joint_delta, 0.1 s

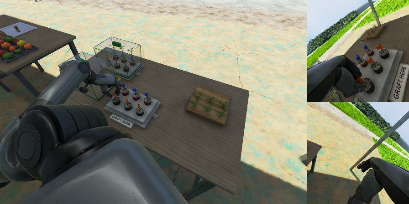R joints 59 93 -17 118 91 -93 44, 514 -304 1319, 0 0 -100, 100 0 0, 96, tips 17 -13 122, 29 106 123, 6 107 125, -18 107 121. L joints -48 33 50 120 85 -66 -38, 246 575 921, 9 -5 -99, -99 11 -9, 18, tips 16 -29 124, 25 -64 125, 6 -64 124, -13 -41 66. Torso joints 695. Base. Head 52 50. Camera 98 60 1446, 40 50 -77, 78 -62 0

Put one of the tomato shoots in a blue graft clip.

R499500500500500500500500 L497503510506505494507501t501500500i500500500m500500500r500500500 B500500500
